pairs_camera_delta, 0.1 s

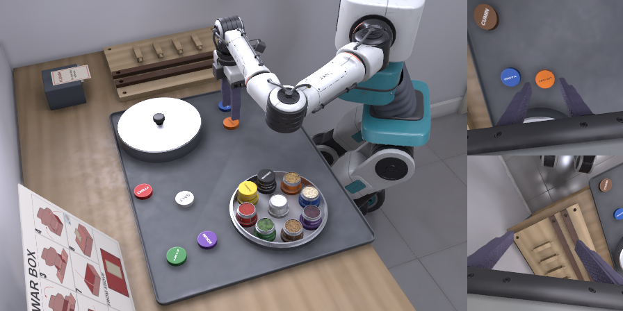R -22 -545 1616, 1 72 69, -25 67 -69, 128. L -8 -135 1461, 1 72 70, 38 64 -67, 58. Base. Camera 983, -1 -72 -69

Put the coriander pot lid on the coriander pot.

R: position x=+0 y=+0 z=+0 | L: position x=+0 y=+4 z=+4 rotation rx=+0.1 ry=-0.1 rz=+0.1 | base forward=+0 left=+0 turn_left=+0.0
